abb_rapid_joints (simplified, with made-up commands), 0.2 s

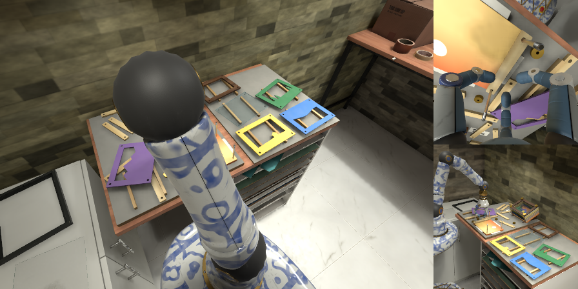R joints -24 18 -38 121 13 46 -104, 422 -65 64, -2 -2 -100, 15 99 -2, 39, tips 0 -28 133, 23 14 132, -23 14 132. Torso joints 543. Base. Camera 0 103 663, 50 -40 -77, -63 -78 0
MoveAbsJ [-23.8,17.5,-37.8,121.3,13.3,46.3,-103.5], v10, fine, tool0;
g_MoveTo 39.2;
Set_thumb [0.0,-28.1,132.8];
Set_index [23.4,14.1,132.4];
Set_middle [-23.3,14.2,132.3];
Set_torso [543.3];
Set_base [0.0,0.0,0.0];

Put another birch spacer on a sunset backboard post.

MoveAbsJ [-25.4,13.5,-39.0,118.8,9.3,51.9,-100.2], v200, fine, tool0;
g_MoveTo 39.5;
Set_thumb [0.0,-27.9,132.9];
Set_index [23.8,14.5,132.3];
Set_middle [-24.0,14.4,132.3];
